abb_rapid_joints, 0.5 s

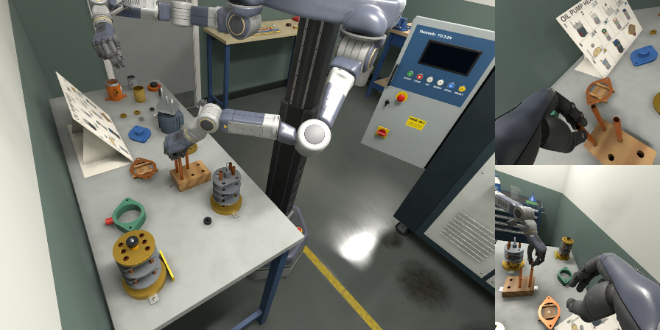R joints 83 85 -77 49 133 -98 -63, 423 -500 1212, -3 42 -91, 74 62 26, 16, tips 14 31 125, 24 62 126, 6 62 125, -10 40 66, -21 39 59. L joints -1 55 -74 67 57 -49 16, 468 -183 988, -20 -17 -97, -64 77 0, 4, tips 15 -36 125, 24 -54 126, 6 -57 125, -9 -40 62, -21 -40 55. Torso joints 735. Base. Camera 958 414 1613, -64 -40 -66, -59 81 8
T_ROB_R: MoveAbsJ [82.8,85.4,-76.7,48.9,133.5,-97.5,-63.1], vmax, fine, tool0;
T_ROB_R: g_MoveTo 16.3;
T_ROB_R: Set_thumb [14.5,30.9,124.8];
T_ROB_R: Set_index [23.8,62.3,126.1];
T_ROB_R: Set_middle [6.3,62.1,125.4];
T_ROB_R: Set_ring [-9.8,40.4,66.2];
T_ROB_R: Set_little [-21.1,39.0,59.2];
T_ROB_L: MoveAbsJ [-1.0,54.8,-73.7,66.7,56.8,-49.5,15.7], vmax, fine, tool0;
T_ROB_L: g_MoveTo 3.8;
T_ROB_L: Set_thumb [14.8,-36.4,124.9];
T_ROB_L: Set_index [23.7,-53.6,125.8];
T_ROB_L: Set_middle [6.1,-56.8,125.5];
T_ROB_L: Set_ring [-9.5,-40.2,61.6];
T_ROB_L: Set_little [-21.5,-39.6,55.4];
Set_torso [735.0];
Set_base [0.0,0.0,0.0];

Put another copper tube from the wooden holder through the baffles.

T_ROB_R: MoveAbsJ [82.8,85.4,-76.7,49.0,133.5,-97.5,-63.1], vmax, fine, tool0;
T_ROB_R: g_MoveTo 16.4;
T_ROB_R: Set_thumb [14.6,30.9,124.8];
T_ROB_R: Set_index [23.4,62.9,126.1];
T_ROB_R: Set_middle [6.3,61.4,125.5];
T_ROB_R: Set_ring [-9.9,39.9,65.7];
T_ROB_R: Set_little [-20.8,38.8,59.0];
T_ROB_L: MoveAbsJ [-0.4,57.4,-72.8,70.2,56.9,-53.3,18.9], vmax, fine, tool0;
T_ROB_L: g_MoveTo 0.0;
T_ROB_L: Set_thumb [15.9,-42.8,123.4];
T_ROB_L: Set_index [22.9,-50.5,124.9];
T_ROB_L: Set_middle [6.5,-53.6,123.8];
T_ROB_L: Set_ring [-10.5,-41.3,59.6];
T_ROB_L: Set_little [-21.3,-40.2,54.9];
